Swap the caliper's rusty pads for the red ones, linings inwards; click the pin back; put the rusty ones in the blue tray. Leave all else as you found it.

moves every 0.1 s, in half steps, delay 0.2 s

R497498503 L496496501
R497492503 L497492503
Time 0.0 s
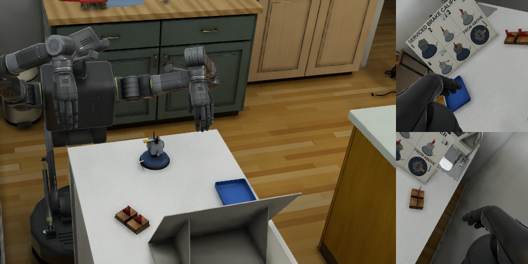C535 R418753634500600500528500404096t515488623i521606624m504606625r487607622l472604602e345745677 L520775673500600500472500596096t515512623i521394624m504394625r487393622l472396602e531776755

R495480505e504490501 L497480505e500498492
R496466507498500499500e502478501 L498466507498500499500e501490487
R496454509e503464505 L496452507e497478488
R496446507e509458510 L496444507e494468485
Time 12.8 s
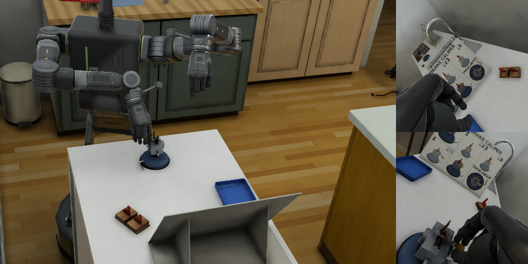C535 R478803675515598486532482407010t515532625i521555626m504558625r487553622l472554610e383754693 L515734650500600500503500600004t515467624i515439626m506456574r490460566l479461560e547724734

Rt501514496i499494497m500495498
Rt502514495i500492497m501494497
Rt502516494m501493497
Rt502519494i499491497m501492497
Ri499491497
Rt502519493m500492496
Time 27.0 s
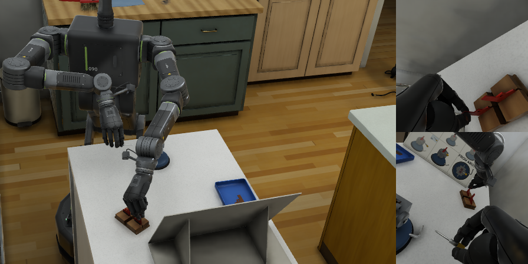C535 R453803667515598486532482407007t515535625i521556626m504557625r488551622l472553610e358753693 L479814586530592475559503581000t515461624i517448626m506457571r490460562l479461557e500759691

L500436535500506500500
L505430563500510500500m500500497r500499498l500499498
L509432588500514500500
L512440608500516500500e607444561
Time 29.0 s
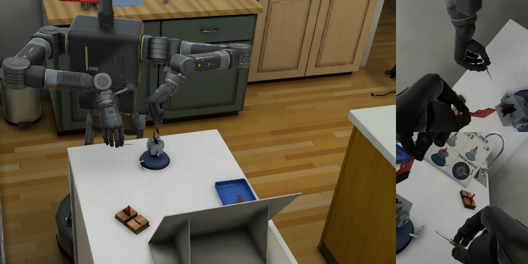C535 R453803668515598486532482407007t515535625i521556626m504557625r488551622l472553610e358753693 L487781674513592462590505543000t515461624i517449625m506456564r490459557l478458552e561748750

hold
hold
L500510502501500506500
L500522500503500512500
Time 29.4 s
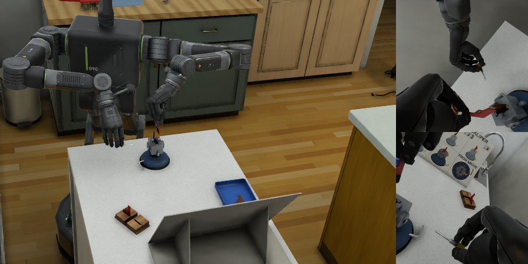C535 R453803667515598486532482407007t515535625i521556626m504557625r488551622l472553610e358753693 L487782675513592463590505543000t515461624i517449625m506456564r490459557l478458552e561749752

L502530500503498514500
L500530500503498512500
L500530500
L498526500
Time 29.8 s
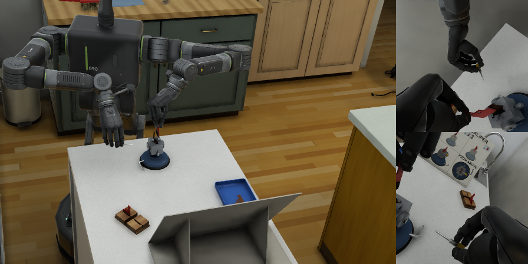C535 R453803667515598486532482407007t515535625i521556626m504557625r488551622l472553610e358753693 L488786675507593465590509543000t515461624i517449625m506456564r490459557l478458552e562752754

L497516503
hold
Rt501507498
hold
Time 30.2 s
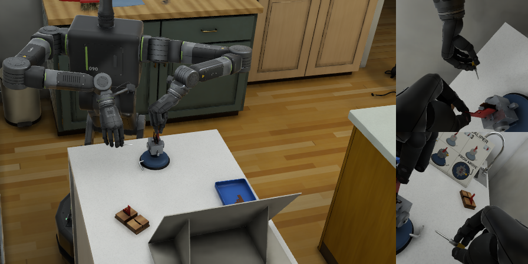C535 R453803667515598486532482407007t515535625i521556626m504557625r488551622l472553610e358753693 L488792675505594465589511544000t515461624i517449625m506456564r490459557l478458552e562753755

hold
L498498500498500500500t502492498i501506498r499499500
hold
L498502500498500500500
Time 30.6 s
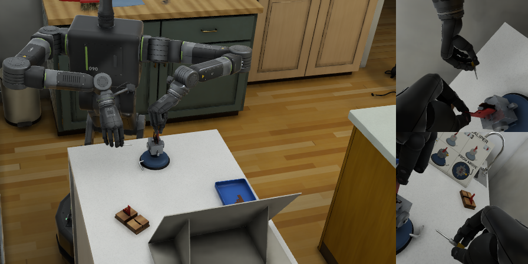C535 R453803667515598486532482407007t516535625i521556626m504557625r488551622l472553610e358753693 L488792675505594465589512544000t515461624i517449625m506456564r490459557l478458552e562754755

L498504500
Rt499507497m500496498 L499506502
L499506502
hold
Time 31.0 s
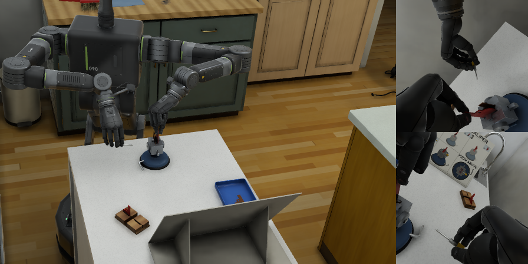C535 R453803667515598486532482407007t516535625i521556626m504557625r488551622l472553610e358753693 L488792675504593464589513544000t515462625i517450625m506456564r490458557l478458552e562754755

hold
hold
L496506501
L496516501501502498500
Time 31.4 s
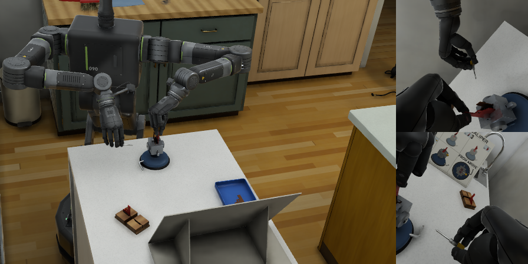C535 R453803667515598486532482407007t516535624i521556626m504556625r488551622l472553610e358753693 L488794675505593464589512544000t515462625i517450625m506456564r490458557l478458552e562754756

Rt498507499 L496520501
L496518501501500496500t501493498i500504499
L496512501t500498500i500501500
Lt500501500i500499500
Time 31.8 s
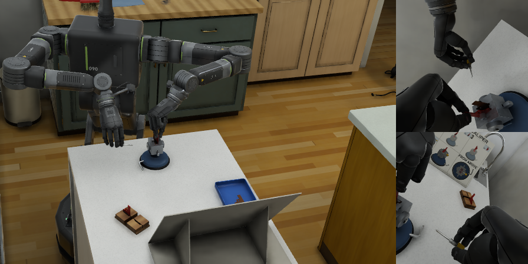C535 R453803667515598486532482407007t516534625i521556626m504556625r488551622l472553610e358753693 L488797675505593465590511543000t515462625i517450625m506456564r490458557l478458552e562754755

Lt500502500i500499500
Lt501502500i500498501
Lt500502499i499496501
Lt501504500i499491501m500500502r500501501l500501501
